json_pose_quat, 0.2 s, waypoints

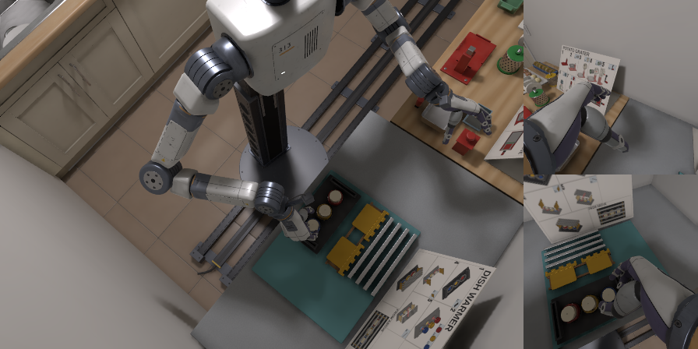R 438 -197 143, -1 59 -80, 84 -43 -33, 32, tips 15 14 124, 15 79 125, 6 43 74, -10 40 66, -21 39 59. L 535 287 260, 59 -20 -78, -45 -89 -11, 96, tips 15 12 123, 21 -106 124, 4 -106 125, -13 -107 122, -28 -104 102. Base. Camera 650 -416 1421, -32 14 -94, 61 79 -9
{"right": {"position": [0.438, -0.197, 0.143], "rotation": [0.278, -0.834, -0.454, -0.144], "gripper": 0.032, "thumb": [0.015, 0.014, 0.124], "index": [0.015, 0.079, 0.125], "middle": [0.006, 0.043, 0.074], "ring": [-0.010, 0.040, 0.066], "little": [-0.021, 0.039, 0.059]}, "left": {"position": [0.535, 0.287, 0.260], "rotation": [0.023, 0.914, -0.237, 0.327], "gripper": 0.096, "thumb": [0.015, 0.012, 0.123], "index": [0.021, -0.106, 0.124], "middle": [0.004, -0.106, 0.125], "ring": [-0.013, -0.107, 0.122], "little": [-0.028, -0.104, 0.102]}, "base": [0.000, 0.000, 0.000]}

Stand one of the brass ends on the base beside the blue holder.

{"right": {"position": [0.449, -0.194, 0.156], "rotation": [0.333, -0.846, -0.412, -0.057], "gripper": 0.033, "thumb": [0.014, 0.013, 0.124], "index": [0.015, 0.080, 0.125]}, "left": {"rotation": [0.024, 0.914, -0.237, 0.327]}}
